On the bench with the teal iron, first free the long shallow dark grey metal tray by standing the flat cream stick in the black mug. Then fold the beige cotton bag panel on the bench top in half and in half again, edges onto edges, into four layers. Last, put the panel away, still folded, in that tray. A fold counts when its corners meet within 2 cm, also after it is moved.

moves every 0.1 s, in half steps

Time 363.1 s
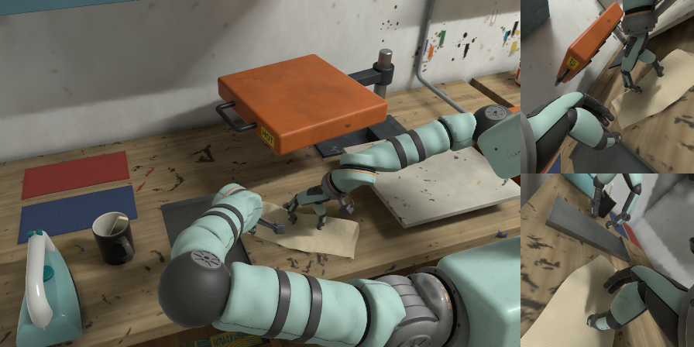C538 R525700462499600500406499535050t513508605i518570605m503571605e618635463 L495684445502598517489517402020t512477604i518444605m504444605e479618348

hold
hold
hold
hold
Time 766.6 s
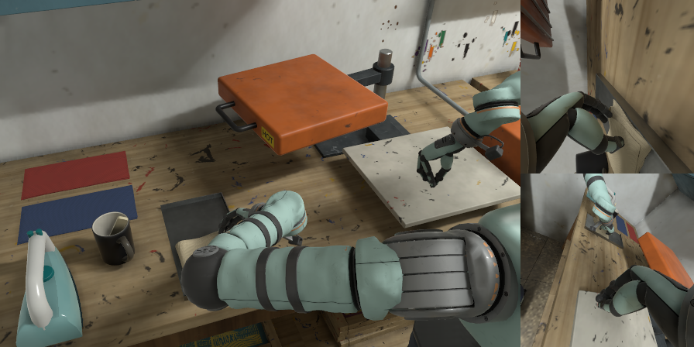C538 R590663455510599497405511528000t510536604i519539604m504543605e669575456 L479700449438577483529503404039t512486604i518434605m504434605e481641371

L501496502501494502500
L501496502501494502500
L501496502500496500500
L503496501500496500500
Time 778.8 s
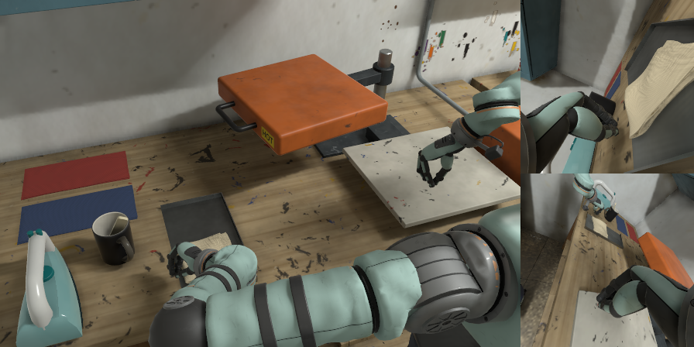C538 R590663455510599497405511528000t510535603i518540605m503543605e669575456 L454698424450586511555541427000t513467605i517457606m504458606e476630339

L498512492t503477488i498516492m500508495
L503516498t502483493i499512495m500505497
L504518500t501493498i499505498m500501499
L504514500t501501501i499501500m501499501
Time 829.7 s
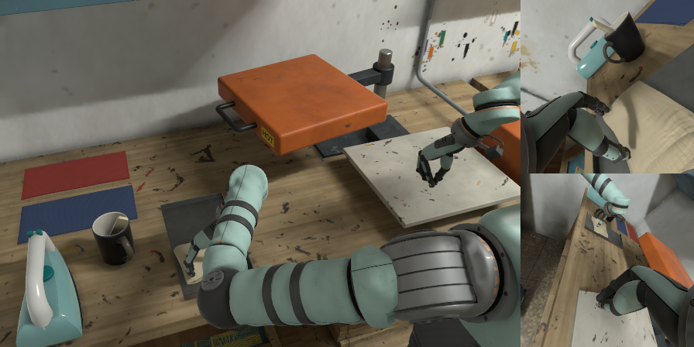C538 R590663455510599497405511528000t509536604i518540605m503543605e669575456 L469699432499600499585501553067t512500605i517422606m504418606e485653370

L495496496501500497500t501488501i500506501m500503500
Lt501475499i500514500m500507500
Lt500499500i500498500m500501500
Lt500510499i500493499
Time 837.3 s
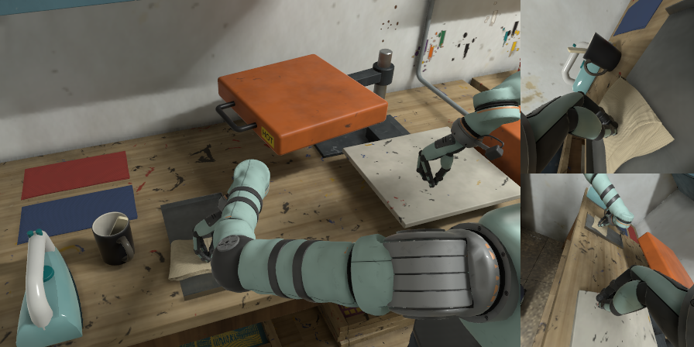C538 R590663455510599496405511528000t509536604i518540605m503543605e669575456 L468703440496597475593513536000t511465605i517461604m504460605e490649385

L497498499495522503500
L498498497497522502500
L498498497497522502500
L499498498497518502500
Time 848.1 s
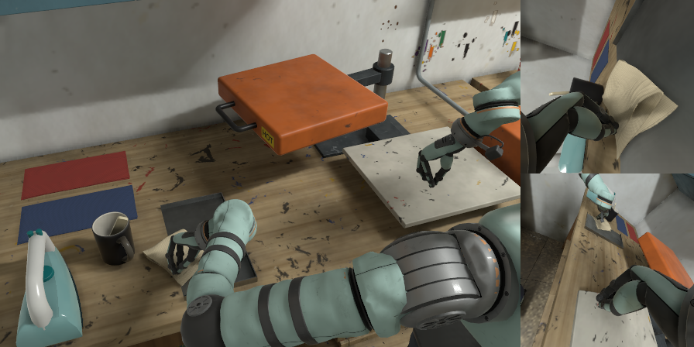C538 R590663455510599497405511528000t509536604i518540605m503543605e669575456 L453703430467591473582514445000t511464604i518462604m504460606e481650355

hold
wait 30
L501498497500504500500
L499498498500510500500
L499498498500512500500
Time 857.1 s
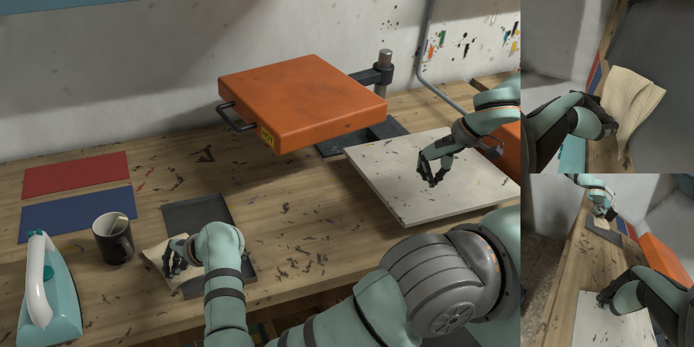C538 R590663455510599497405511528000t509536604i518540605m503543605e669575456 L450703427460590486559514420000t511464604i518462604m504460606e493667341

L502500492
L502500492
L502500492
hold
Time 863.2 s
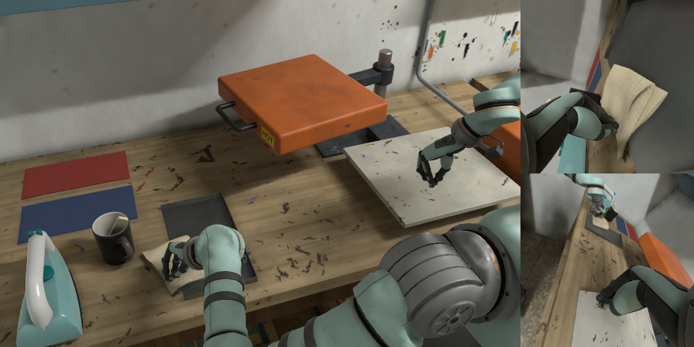C538 R590663455510599497405511528000t509536604i518540605m503543605e669575456 L450703426460590486559514420000t511464604i518462604m504460606e493667339

L502494499
L502488499501498502500
L503486501500494500500
L503486501501490497500
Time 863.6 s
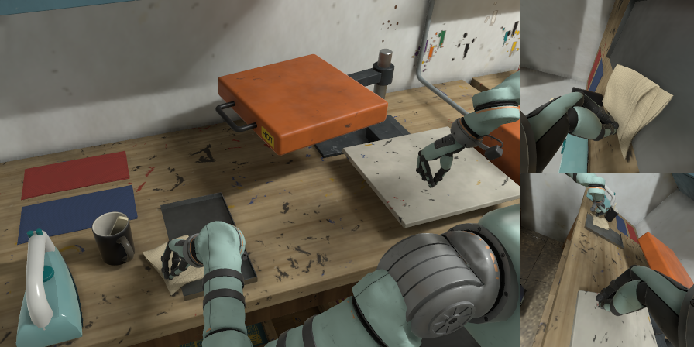C538 R590663455510599497405511528000t509536604i518540605m503543605e669575456 L450702426460590485560514422000t511464604i518462604m504460606e492666340

L503488501502484499500
L503490501501480502500
L503492501500478500500t502499500i499497501m500499499
L503494501502476499500t501501500i500496501m499498499
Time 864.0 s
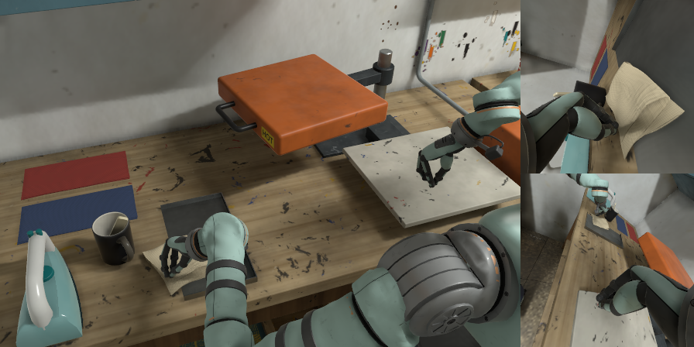C538 R590663455510599497405511528000t509536604i518540605m503543605e669575456 L450700426464591480573514433000t511464604i518459605m504459606e492666344

L503492501502476499500t501500500i500497501
L502492499502478499500t501497499i500501500m500501500
L503494498500478500500t501496498i500502499m500501499
L504492500500478500500t501496499
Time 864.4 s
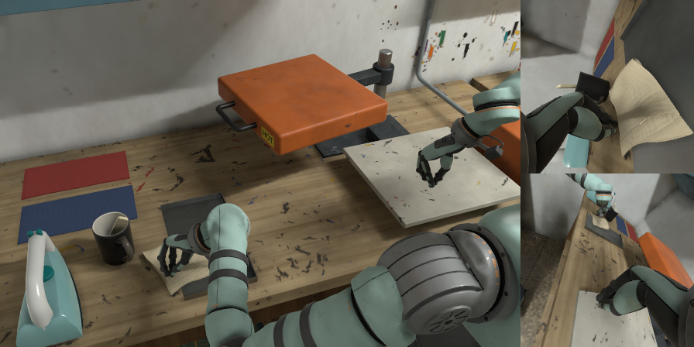C538 R590663455510599497405511528000t509536604i518540605m503543605e669575456 L450700426468591474584514447000t511464604i518459605m503458605e491666349

L503492501502478499500t501498499m500501499
L503492501502478499500
L502492499500480500500i500499500
L502494499500484500500
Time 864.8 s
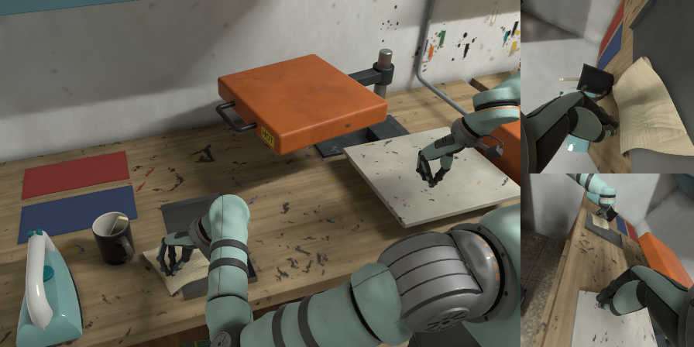C538 R590663455510599497405511528000t509536604i518540605m503543605e669575456 L451699426473592471590514460000t510465604i518460605m503458605e491665354

L503494501500490500500m500502500
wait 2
Lm501501499
Lt501498499i501498500
hold
Lt501497499
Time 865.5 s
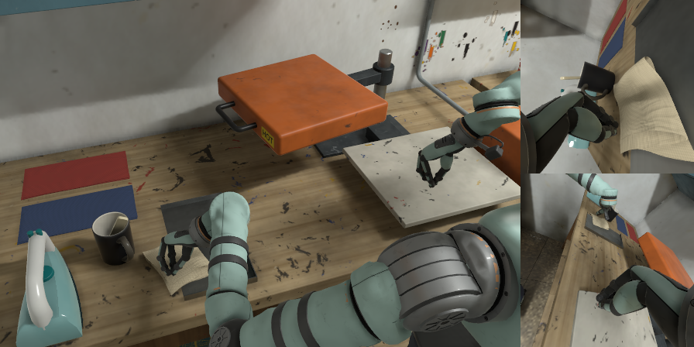C538 R590663455510599497405511528000t509536604i518540605m503543605e669575456 L451699426474592470592514464000t511465604i519460605m504458605e490664356

Lt501496499i500499500
L503502493
L503508489
L503512489
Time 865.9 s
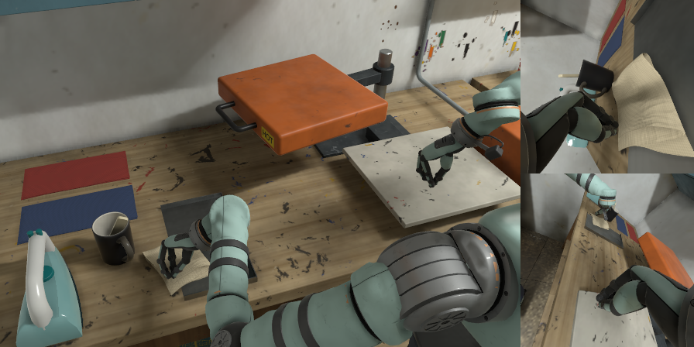C538 R590663455510599497405511528000t509536604i518540605m503543605e669575456 L451700425474592470592514464000t511465604i518460605m504458605e491665355

L505510492i501498500
L502508496
L501506497t500497498
L500502496t500497499
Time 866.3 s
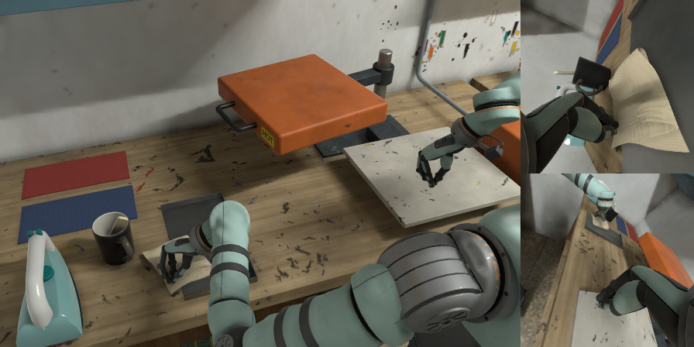C538 R590663455510599497405511528000t509536604i518540605m503543605e669575456 L451703424474592470592514464000t511465603i519461605m504458605e492666354

L497498495t501494498i500503499m500506499
L494498494t502489496i499506497m500507498
L493498493
L493498493t502489497
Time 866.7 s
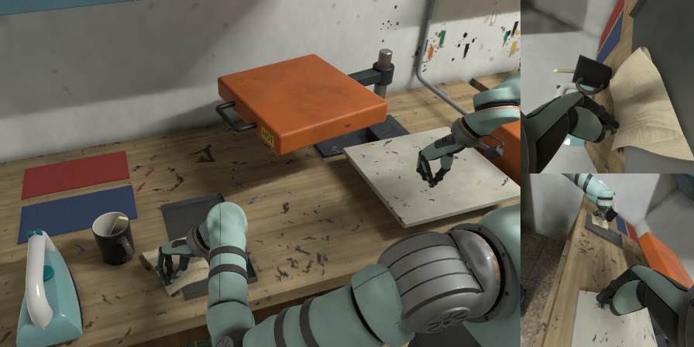C538 R590663455510599497405511528000t509536604i518540605m503543605e669575456 L449703423474592470592514464000t511463603i520462604m503460606e492666353

L493498493i498504498
L493498493
L494498494i497505498
Lt503490497
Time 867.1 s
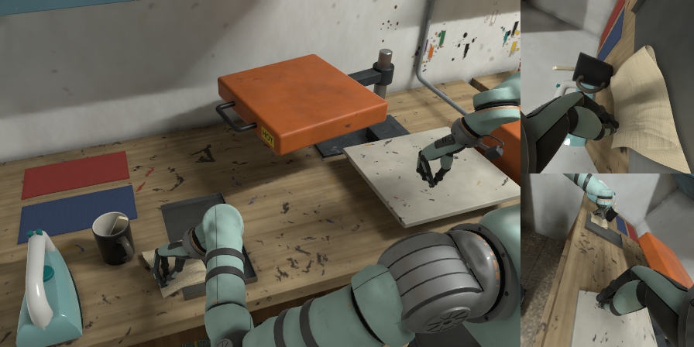C538 R590663455510599497405511528000t509536604i518540605m503543605e669575456 L447703422474592470592514463000t511462604i519461604m503460606e492666352

L499498498
Li498507497
Lt503490496m501506497
hold
hold
Li499507497
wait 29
L502496496
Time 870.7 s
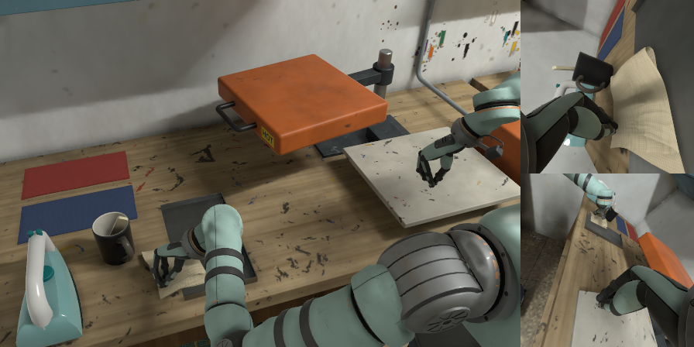C538 R590663455510599497405511528000t509536604i518540605m503543605e669575456 L447703422474592470592514464000t510463604i517462604m503459606e492666352

L503496493
L505496492
hold
L504496495
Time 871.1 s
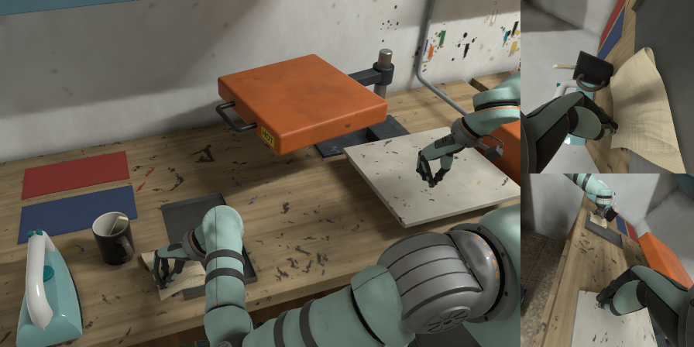C538 R590663455510599497405511528000t509536604i518540605m503543605e669575456 L447703421474592470592514463000t510463604i517462604m503459606e492666351

L503498493
L503498493
L503496493
L504496495
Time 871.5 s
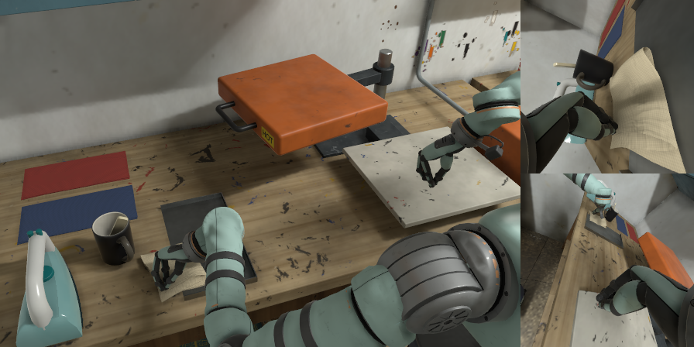C538 R590663455510599497405511528000t509536604i518540605m503543605e669575456 L448703420474592470592514463000t510463604i517462604m503459606e492666350

hold
hold
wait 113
L506496506500498500500
L510496513500494500500
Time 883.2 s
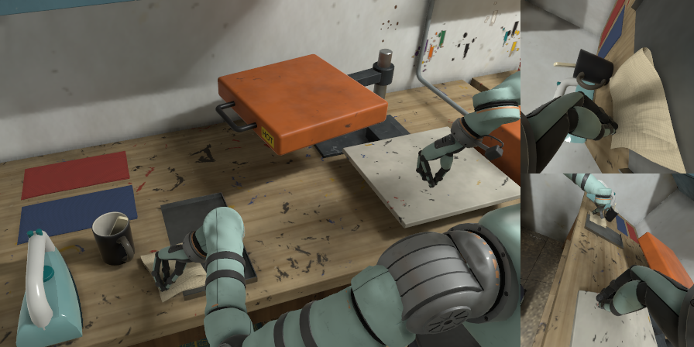C538 R590663455510599497405511528000t509536604i518540605m503543605e669575456 L448703420475592469592514464000t510463604i517462604m503459606e492666351

L512496516500494500500
L514496515501494502500
L512496512501494502500
L511496510500494500500
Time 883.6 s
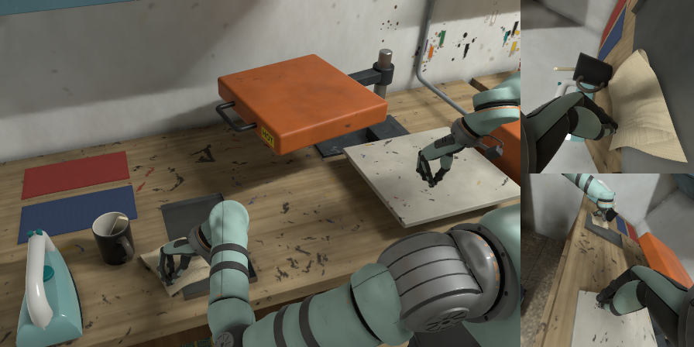C538 R590663455510599497405511528000t509536604i518540605m503543605e669575456 L450703424475592468594514469000t510463604i517462604m503459606e492666355

L511496507500494500500
L511496507500494500500
L511494507500494500500
L510496505502494499500
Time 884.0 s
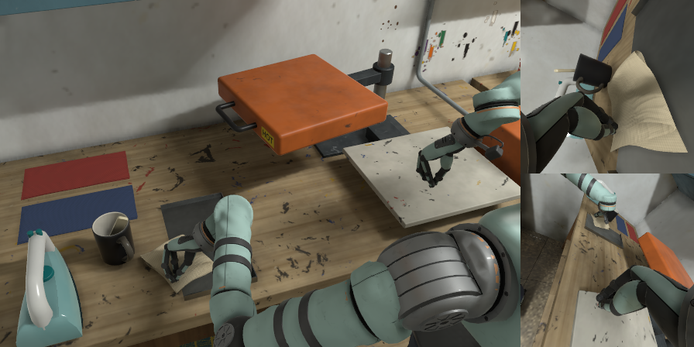C538 R590663455510599497405511528000t509536604i518540605m503543605e669575456 L452703425477592467595514473000t510463604i517462604m503459606e492666359

L510496505502494499500
L510496505500492500500
L512496504500492500500
L512496504502494499500
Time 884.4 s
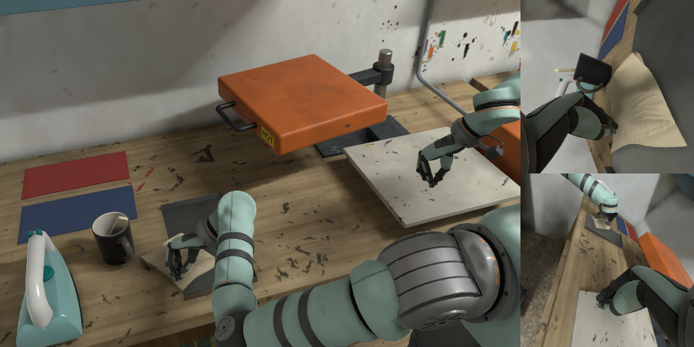C538 R590663455510599497405511528000t509536604i518540605m503543605e669575456 L454703427479592467597514478000t510463604i517462604m503459606e492665361

L512496504501494497500
L512496504501494497500
L512498504502494499500
L512498504502494499500
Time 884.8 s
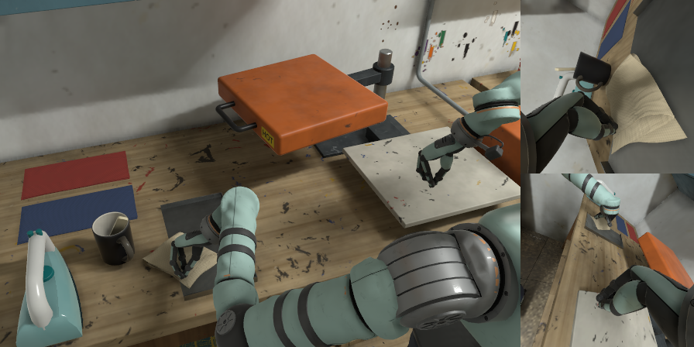C538 R590663455510599497405511528000t509536604i518540605m503543605e669575456 L457703428483593467598512483000t510463604i517462604m503459606e492665364

L512496504500494500500
L512496504500494500500
L511496503502494499500
L511496503502494499500
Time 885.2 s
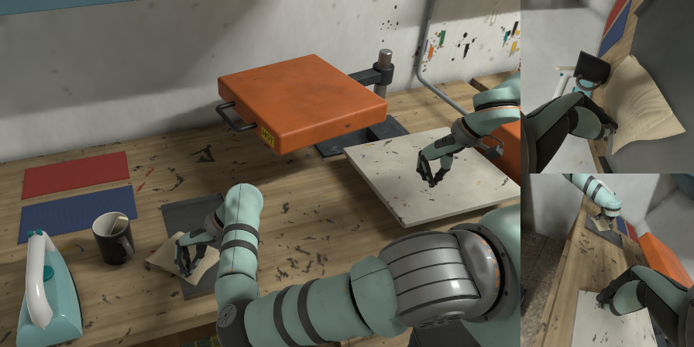C538 R590663455510599497405511528000t509536604i518540605m503543605e669575456 L459703429485593466599512488000t510463604i517462604m503459606e492665366

L511496503502494499500
L511496503500494500500
L511498503499494498500
L511498503501494497500
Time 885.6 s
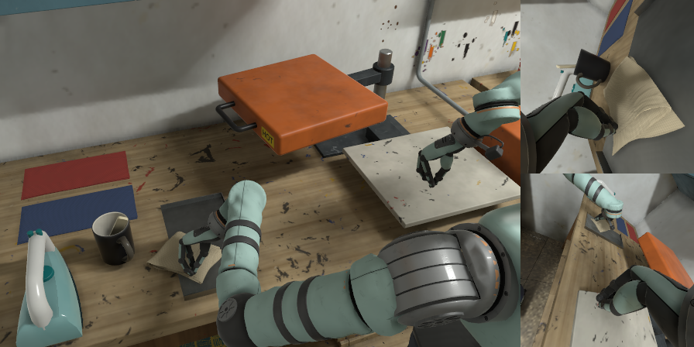C538 R590663455510599497405511528000t509536604i518540605m503543605e669575456 L461703430486593466599512492000t510463604i517462604m503459606e492664368

L511496503502494499500
L509496504502494499500
L506496501500496500500
hold
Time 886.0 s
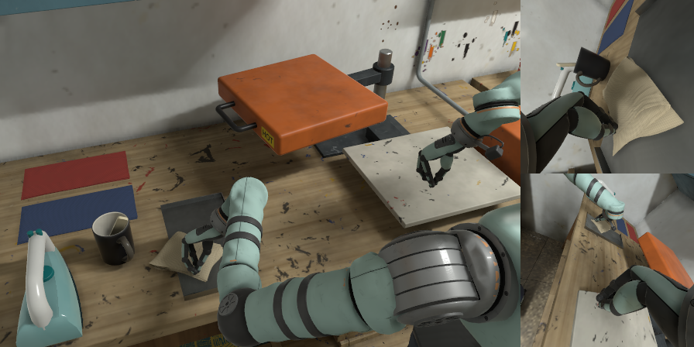C538 R590663455510599497405511528000t509536604i518540605m503543605e669575456 L463703431489593466599510497000t510463604i517462604m503459606e493663370

hold
hold
hold
hold
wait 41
